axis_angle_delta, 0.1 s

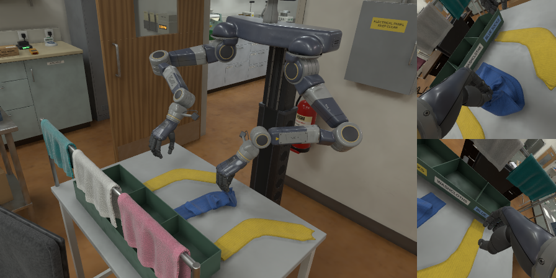R 518 -81 154, 0 0 -100, 100 2 0, 33, tips 15 23 124, 21 70 125, 4 71 125, -13 71 122, -28 73 109. L 418 172 89, 0 0 -100, -87 48 0, 0, tips 14 -41 125, 22 -49 125, 3 -51 127, -13 -47 122, -28 -49 109. Base. Camera 1133 829 794, -61 -65 -46, -74 67 4

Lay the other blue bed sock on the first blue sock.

right position: 0.0 0.0 0.0; gripper: 3.3; thumb: 0.0 0.0 0.0; index: 0.0 0.0 0.0; middle: 0.0 0.0 0.0; ring: 0.0 0.0 0.0; little: 0.0 0.0 0.0
left position: 2.0 -1.7 -0.7; rotation: -0.03 -0.09 1.00 4.5; gripper: 0.0; thumb: 0.3 -2.3 -1.0; index: -0.2 1.2 -0.5; middle: 0.2 1.0 -0.5; ring: 0.0 0.0 0.0; little: 0.0 -0.1 0.0
base: 0.0 0.0 0.0
